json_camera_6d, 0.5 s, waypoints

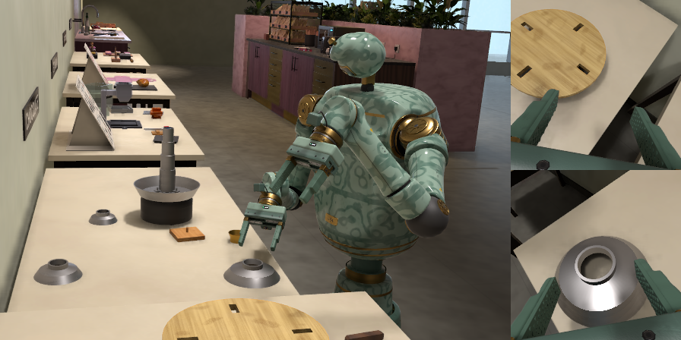R 5 203 1764, -26 76 -59, -96 -12 27, 81. L 72 44 1312, -56 77 -29, -66 -21 72, 78. Base. Camera 708, 5 -97 -24
{"right": {"position": [0.005, 0.203, 1.764], "rotation": [-0.137, -0.634, -0.761, -0.956, -0.116, 0.269], "gripper": 0.081}, "left": {"position": [0.072, 0.044, 1.312], "rotation": [-0.492, -0.596, -0.635, -0.664, -0.214, 0.716], "gripper": 0.078}, "base": [0.000, 0.000, 0.000]}

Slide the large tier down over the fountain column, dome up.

{"right": {"position": [-0.007, 0.247, 1.733], "rotation": [-0.132, -0.633, -0.762, -0.959, -0.114, 0.261], "gripper": 0.081}, "left": {"position": [0.071, 0.044, 1.312], "rotation": [-0.492, -0.596, -0.635, -0.664, -0.215, 0.716], "gripper": 0.078}, "base": [0.000, 0.000, 0.000]}
